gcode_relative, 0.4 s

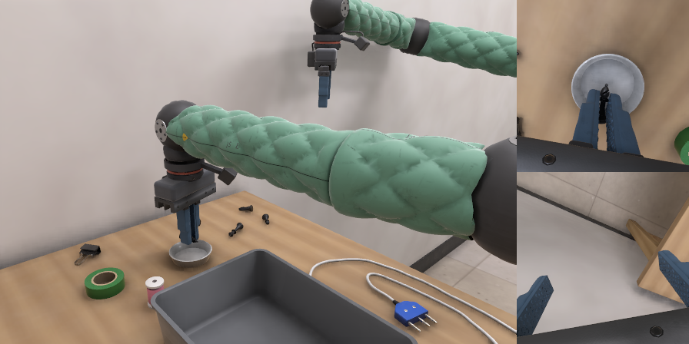R 772 -130 244, 0 0 -100, 0 100 0, 110. L 986 269 46, 0 0 -100, 36 93 0, 9. Camera 718 886 413, 20 -92 -34, -98 -22 0

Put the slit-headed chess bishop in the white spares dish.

T1 G91 G1 X-0.1 Y-0.5 Z0.0
T2 G91 G1 X-2.6 Y3.5 Z-22.2 A0.0 B0.0 C0.0 S0.1
